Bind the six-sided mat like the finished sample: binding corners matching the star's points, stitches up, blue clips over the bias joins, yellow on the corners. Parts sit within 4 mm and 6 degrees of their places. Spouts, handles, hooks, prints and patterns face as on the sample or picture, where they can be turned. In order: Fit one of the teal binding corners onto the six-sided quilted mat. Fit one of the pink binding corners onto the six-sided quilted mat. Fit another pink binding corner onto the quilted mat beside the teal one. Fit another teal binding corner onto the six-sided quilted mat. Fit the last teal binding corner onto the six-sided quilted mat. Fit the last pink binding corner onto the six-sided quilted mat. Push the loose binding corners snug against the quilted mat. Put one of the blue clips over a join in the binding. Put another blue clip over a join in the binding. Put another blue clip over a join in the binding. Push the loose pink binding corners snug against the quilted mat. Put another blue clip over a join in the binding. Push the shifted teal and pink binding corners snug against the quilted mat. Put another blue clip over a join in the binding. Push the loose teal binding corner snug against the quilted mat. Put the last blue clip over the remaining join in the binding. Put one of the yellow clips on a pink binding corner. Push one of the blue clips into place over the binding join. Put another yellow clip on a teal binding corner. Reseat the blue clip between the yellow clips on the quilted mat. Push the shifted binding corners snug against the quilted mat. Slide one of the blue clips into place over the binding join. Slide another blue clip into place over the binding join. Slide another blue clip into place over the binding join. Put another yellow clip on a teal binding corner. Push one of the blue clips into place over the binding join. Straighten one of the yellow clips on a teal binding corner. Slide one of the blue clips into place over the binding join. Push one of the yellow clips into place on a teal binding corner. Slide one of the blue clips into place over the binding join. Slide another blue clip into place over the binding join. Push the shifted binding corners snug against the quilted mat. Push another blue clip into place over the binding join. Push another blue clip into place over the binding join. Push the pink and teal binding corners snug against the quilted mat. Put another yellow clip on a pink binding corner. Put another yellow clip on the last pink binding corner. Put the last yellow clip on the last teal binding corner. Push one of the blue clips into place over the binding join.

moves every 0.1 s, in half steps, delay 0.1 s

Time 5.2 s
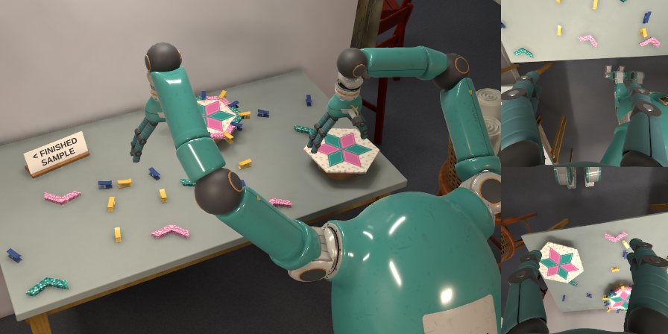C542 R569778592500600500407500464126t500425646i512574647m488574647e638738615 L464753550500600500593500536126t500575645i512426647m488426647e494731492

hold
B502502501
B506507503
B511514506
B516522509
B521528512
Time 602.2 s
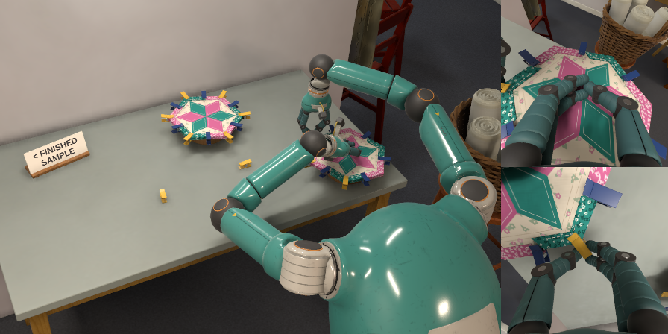C542 R561825659499600500403499478002t500489646i512509648m488507647e629773625 L589822636558555560577487438000t500507644i512498646m488500642e500816558

Rt500507497m500498498
hold
Rt500506498
Ri500493497
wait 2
R501502502t500508497i500491497m500498500
R504502503500498500500i500491496m500498499
R507502501500496500500m500498499
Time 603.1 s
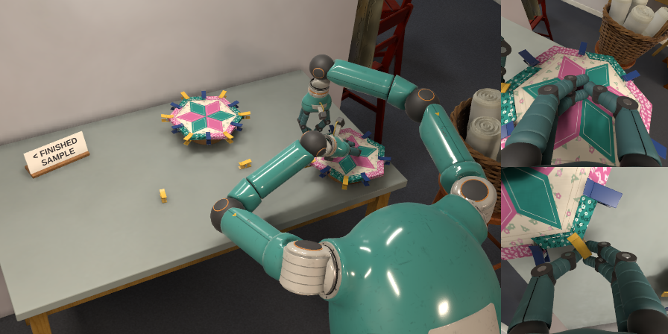C542 R562825659499600500403499477000t500491645i512510648m488504645e630773626 L589822636558555560577487438000t500507644i512498646m488500642e500816558

R509502500502494499500i500489495
R509500500502494499500m500499500
R507500501499496498500i500489496
R505502502i500489496
hold
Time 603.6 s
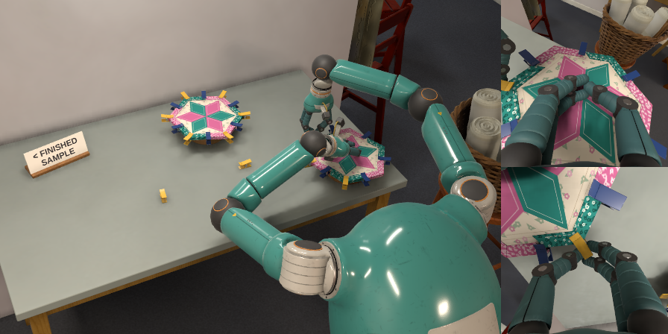C542 R563825659499600500404499474000t500492645i512510648m488503645e631773626 L589822636558555560577487438000t500507644i512498646m488500641e500817558

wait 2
R503502501500498500500
R504502500500496500500
R506502499499494498500
R506502499501492497500
R504502500501492497500
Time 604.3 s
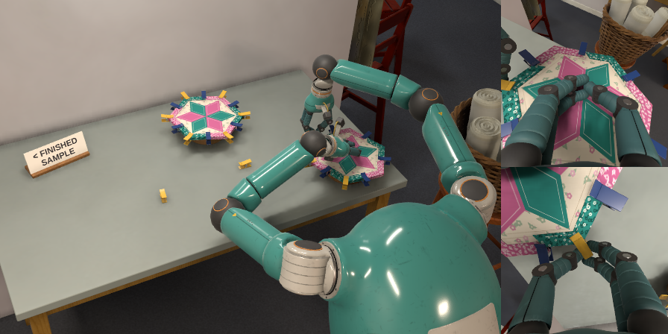C542 R564825659499600500404499471000t500492645i512510648m488503645e632773626 L589822636558555560577487438000t500507644i512498646m488500641e500817558

R504502500500494500500
hold
Lt500499500
R504502498 Lt500499500
Lt500499500
Lt500500499
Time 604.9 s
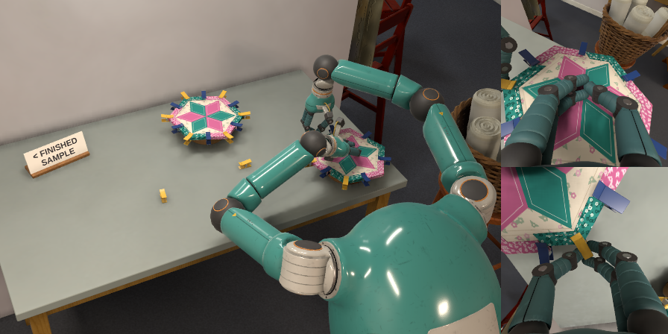C542 R564825659498600501405498468000t500492645i512511648m488503645e633773626 L589822636558555560577487438000t500508643i512498646m488500641e500817558

Rt500505498i500491497 Lt500500499
R503502501t500502499i500497499
Rt500499500i500501500m500501500
Rt500498500i500502500m500503500
Rt500496500i500503500m500504500 Lt500499501
Rt500495500i500503499m500505500
Rt500490500i500507499m500511501
Rt500492500i500505499m500511502
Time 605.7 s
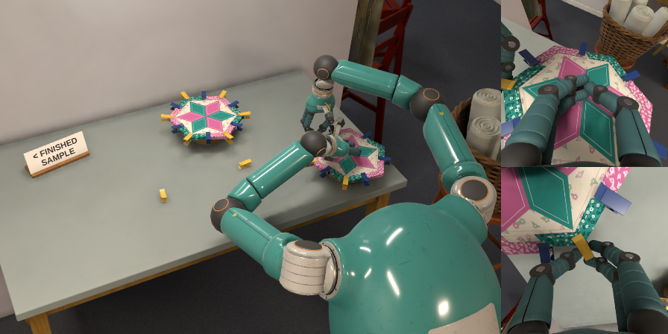C542 R564825658499600500405499468006t500487645i512515648m488507644e633773626 L589822636558555560577487438000t500508644i512499646m488500641e500817558

Rt500495500i500503499m500509502
Rm500505501
hold
Rm500502500
R497500504
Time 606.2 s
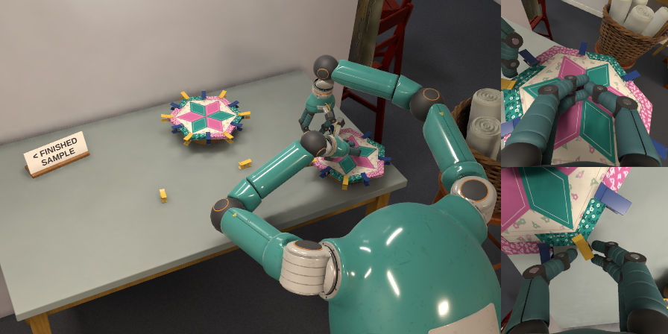C542 R564825658499600500405499468020t500481645i512518647m488517646e633773626 L589822636558555560577487438000t500508644i512499646m488500641e500817558

hold
R496502505
R491502512
R483500518
R475490529500502500500
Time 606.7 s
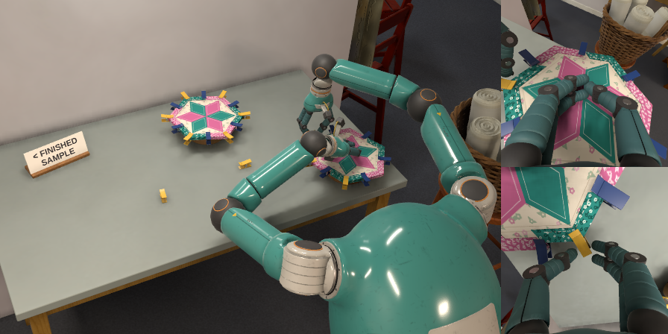C542 R562825661499600500405499468020t500481645i512518647m488518646e629773625 L589822636558555560577487438000t500508644i512499646m488500641e500817558

R474482537500506500500
R494484535500518500500
R516492530499528498500
R530498529499536498500
R532500526502538499500
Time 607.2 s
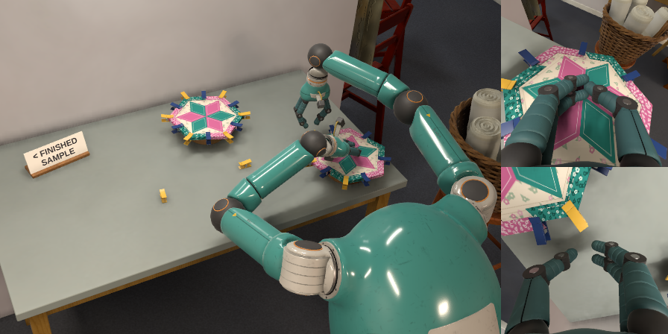C542 R562822669500600500401499486020t500481645i512518647m488518646e621773623 L589822636558555560577487438000t500508644i512499646m488500641e500816558

R536502524502536499500e527492508 Le501506497
R536502521500536500500
R537500518500538500500
R538504516499536498500
R534506513499532498500
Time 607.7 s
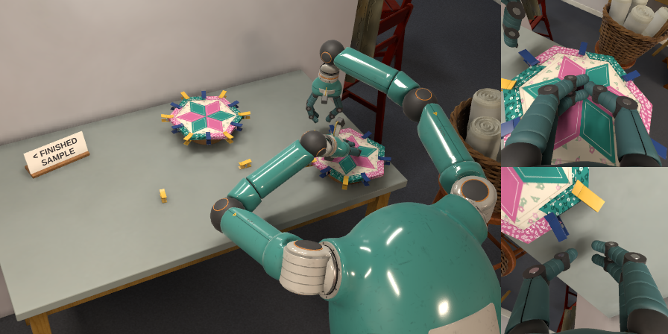C542 R571822673500600501401500517020t500481645i512518647m488518646e627772625 L589822636558555560577487438000t500508644i512498646m488500641e500816558

R526510506500524500500
R517516498500512500500
R509520491
R502516492
hold
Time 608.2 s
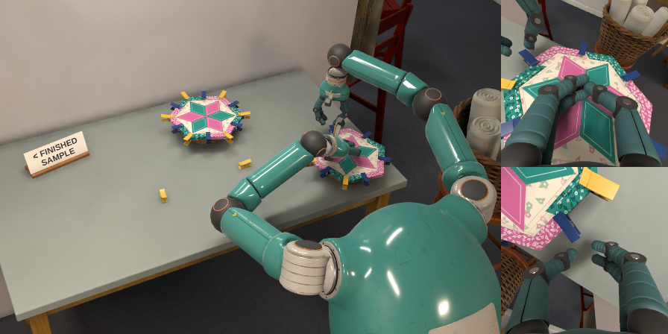C542 R576825673500600500405500531020t500481645i512518647m488518646e635773627 L589822636558555560577487438000t500508644i512498646m488500641e500816558

hold
hold
R502502495500504500500
R503500485501506502500
R505500479 Lm500493505
R506502481
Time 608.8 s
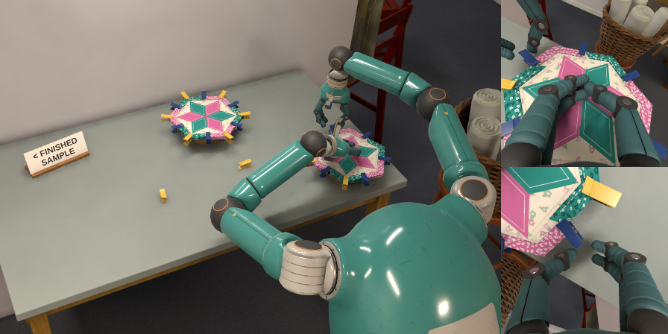C542 R577825670500600501406499533020t500481645i512518647m488518646e638773627 L589822636558555560577487438000t500508644i512498646m488500641e500816558

R505504484
R504502486e513492500 Lt500499499
R502502492
hold
hold
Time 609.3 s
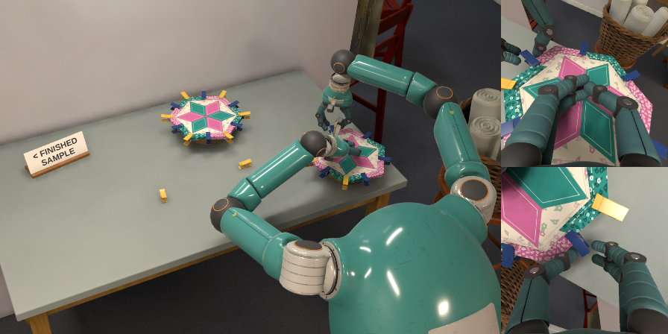C542 R578825667500600501406499533020t500482645i512518647m488518646e642772627 L589822636558555560577487438000t500508644i512499646m488500642e500816558

Lt500499500
Rt500504500i500495500m500496500
hold
Rt500504500i500495500m500496500
Rt500504500i500495500m500496500
Rt500504500i500495500m500496500
Rt500504500i500495500m500496500
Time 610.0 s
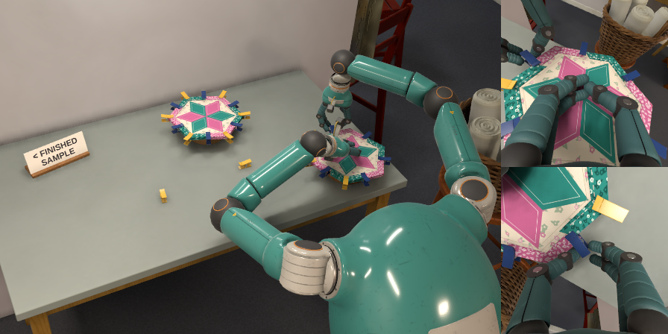C542 R578825666500600501406499533009t500487645i512513647m488514646e642772627 L589822636558555560577487438000t500508644i512499646m488500642e500816558

Rt500504500i500495500m500495500
Rt500504500i500495500m500495500
Rt500499500i500499499m500495500
Ri500500499m500495500
Rt500503498i500496498m500499499
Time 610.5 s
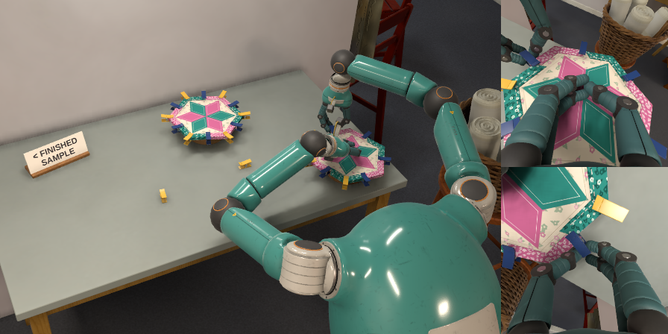C542 R578825666499600501406499533002t500489646i512510648m488508647e642772627 L589822636558555560577487438000t500508644i512499646m488500642e500816558

Rt500508497i500494498m500498498
Rt500507498i500493498
hold
hold
Ri500493497
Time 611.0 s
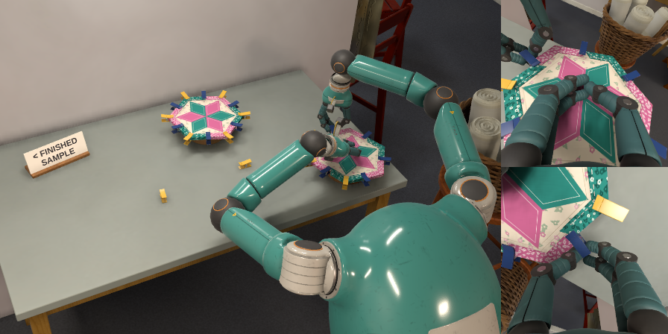C542 R578825667499600501406499533000t500491645i512509647m488504645e642772627 L589822636558555560577487438000t500508644i512499646m488500642e500816558

hold
hold
hold
hold
hold
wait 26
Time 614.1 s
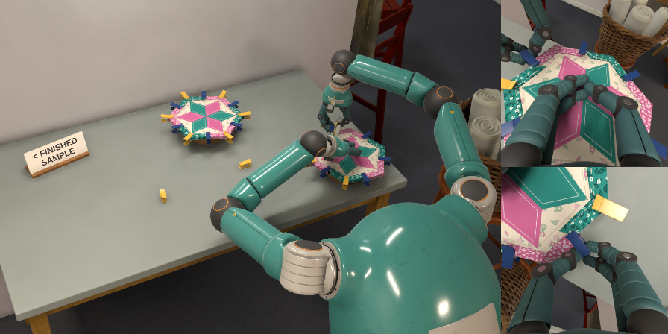C542 R578825667499600501406499533000t500491645i512509647m488504645e642772627 L589822636558555560577487438000t500508644i512499646m488500642e500816558

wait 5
R502502499499498498500i500491496m500499500
R504502495499496498500t500507497i500490496m500498499
R505500493500492500500
R506500490500490500500t500508497i500491497
R506502490499490498500t500507497
R507502492499490498500m500499500
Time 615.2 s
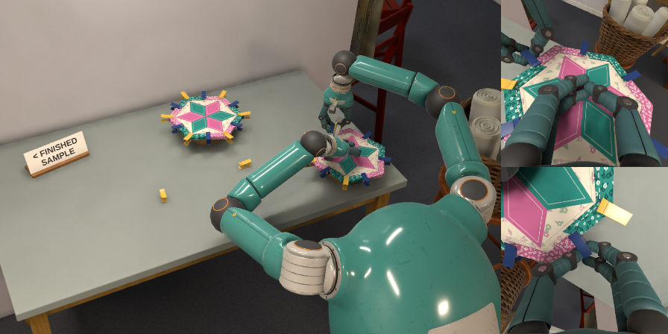C542 R579825665499600501404499528000t500492645i512510647m488503644e644771627 L589822636558555560577487438000t500508644i512499646m488501641e500816558

R503502494
R502502495498496501500
hold
hold
R501502497499500498500
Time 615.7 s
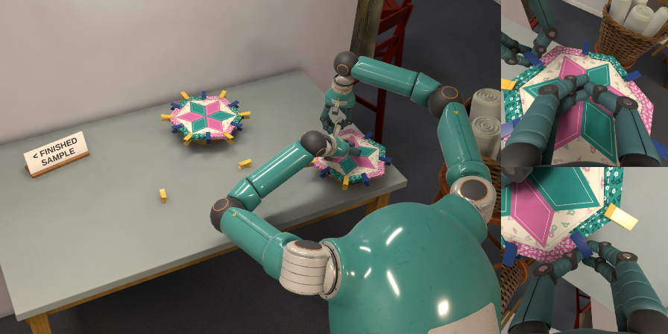C542 R579825664499600501403499524000t500493645i512510648m488503644e646771627 L589822636558555560577487438000t500508644i512499646m488501641e500816558

Lt500500499m500491505
R499502498
hold
Lt500499500
hold
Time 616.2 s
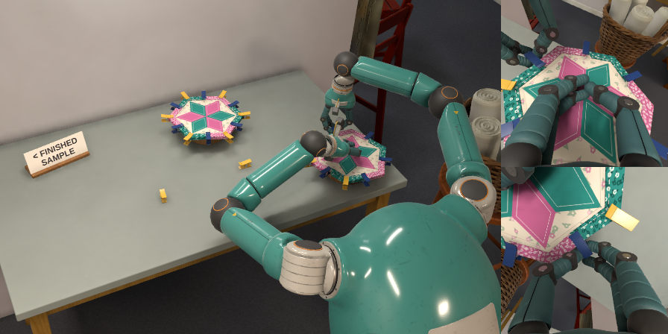C542 R579825664499600501403499524000t500493645i512510647m488503644e645771627 L589822636558555560577487438000t500509644i512499646m488501641e500816558

hold
R500502500499494498500
R497502499499486498500
R497500499500482500500
R498500496500480500500
R500502496500486500500
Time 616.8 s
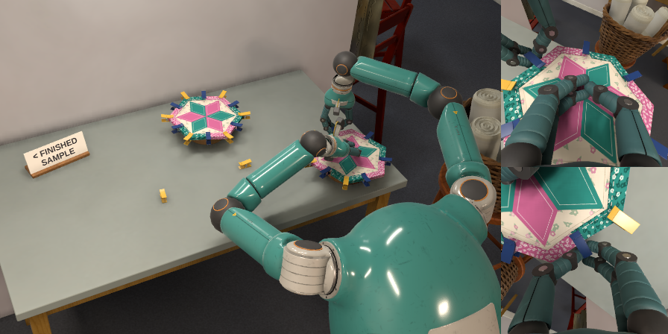C542 R579825664499600501401499514000t500492645i512510647m488503644e645772627 L589822636558555560577487438000t500508644i512499646m488501641e500816558

hold
R499502498499498498500
hold
hold
Rt500505498i500491497
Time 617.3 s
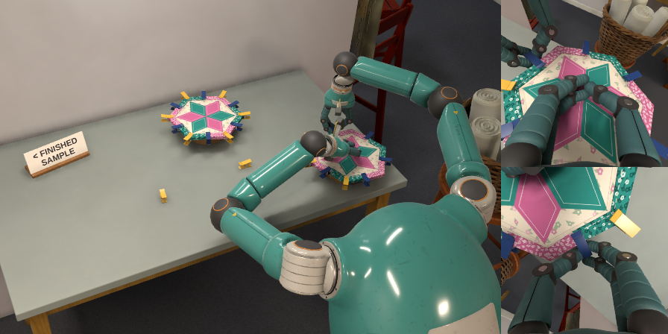C542 R579825664499600501401499510000t500492645i512510647m488503644e645772627 L589822636558555560577487438000t500508644i512499646m488501641e500816558

R498502501t500502499i500496499
Rt500499500i500501500m500501500
R498502501t500498500i500502500m500502500
R499502503t500498499i500504500m500504500
R498502505t500497500i500505500m500505501
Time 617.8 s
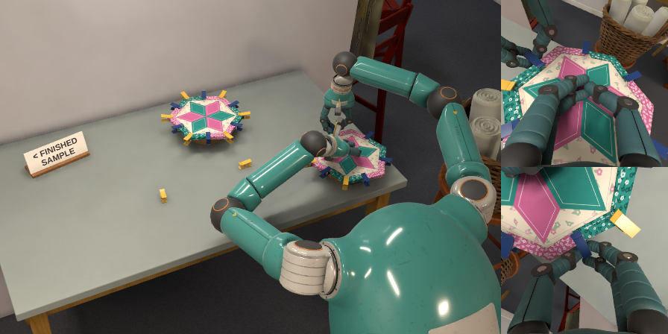C542 R579825664500600501400500510001t500490645i512511647m488505644e645772627 L589822636558555560577487438000t500508644i512499646m488501641e500816558

R495500516t500491500i500509500m500511502
R494498526i500506499m500511501
R493490538500504500500m500509501
R496482543500508500500m500505501
R510484535500518500500m500503501
